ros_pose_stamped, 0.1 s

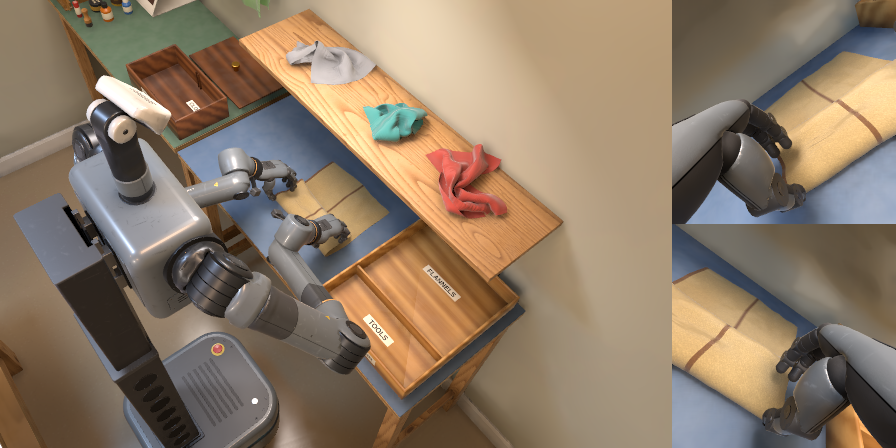R 476 -54 897, 11 7 -99, 99 -2 11, 44, tips 17 16 124, 26 77 125, 6 77 125, -15 77 121. L 475 153 897, 12 -8 -99, -99 3 -12, 44, tips 17 -17 123, 26 -77 125, 6 -77 125, -15 -77 121. Base. Camera -111 -728 2259, 39 42 -82, 78 -62 5
right_pose: {position: {x: 0.4757, y: -0.0542, z: 0.8974}, orientation: {x: 0.710, y: 0.701, z: 0.065, w: 0.016}}
right_gripper: {position: 0.0441}
right_thumb: {thumb_x: 0.0167, thumb_y: 0.0164, thumb_z: 0.1235}
right_index: {index_x: 0.0262, index_y: 0.0767, index_z: 0.1250}
right_middle: {middle_x: 0.0056, middle_y: 0.0772, middle_z: 0.1247}
right_ring: {ring_x: -0.0153, ring_y: 0.0772, ring_z: 0.1213}
left_pose: {position: {x: 0.4747, y: 0.1530, z: 0.8970}, orientation: {x: -0.694, y: 0.716, z: -0.071, w: 0.013}}
left_gripper: {position: 0.0439}
left_thumb: {thumb_x: 0.0172, thumb_y: -0.0165, thumb_z: 0.1233}
left_index: {index_x: 0.0263, index_y: -0.0771, index_z: 0.1248}
left_middle: {middle_x: 0.0056, middle_y: -0.0767, middle_z: 0.1247}
left_ring: {ring_x: -0.0153, ring_y: -0.0770, ring_z: 0.1208}
base: {forward: 0.0000, left: 0.0000, turn_left: 0.000}

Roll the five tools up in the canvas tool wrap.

right_pose: {position: {x: 0.4757, y: -0.0541, z: 0.8976}, orientation: {x: 0.710, y: 0.701, z: 0.065, w: 0.016}}
right_gripper: {position: 0.0440}
right_thumb: {thumb_x: 0.0168, thumb_y: 0.0156, thumb_z: 0.1236}
right_index: {index_x: 0.0265, index_y: 0.0765, index_z: 0.1250}
right_middle: {middle_x: 0.0056, middle_y: 0.0777, middle_z: 0.1247}
right_ring: {ring_x: -0.0156, ring_y: 0.0770, ring_z: 0.1213}
left_pose: {position: {x: 0.4764, y: 0.1503, z: 0.8969}, orientation: {x: -0.701, y: 0.710, z: -0.070, w: 0.011}}
left_gripper: {position: 0.0438}
left_thumb: {thumb_x: 0.0173, thumb_y: -0.0164, thumb_z: 0.1233}
left_index: {index_x: 0.0264, index_y: -0.0771, index_z: 0.1248}
left_middle: {middle_x: 0.0056, middle_y: -0.0768, middle_z: 0.1247}
left_ring: {ring_x: -0.0155, ring_y: -0.0770, ring_z: 0.1208}
